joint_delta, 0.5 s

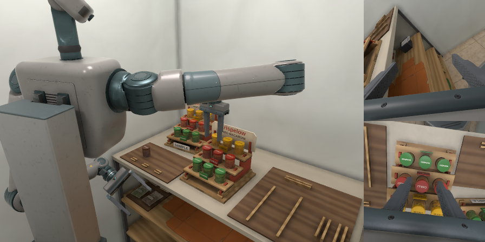R joints 104 68 -114 129 -92 78 -99, 447 -359 1134, -1 0 -100, 36 93 0, 58. L joints -24 2 -16 111 -121 84 -123, 209 -79 869, -15 -89 -44, -78 38 -50, 128. Torso joints 917. Base. Camera -537 -611 1629, 85 35 -38, 37 -93 -2

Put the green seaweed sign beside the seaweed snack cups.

R500499500498499501499500 B500500500
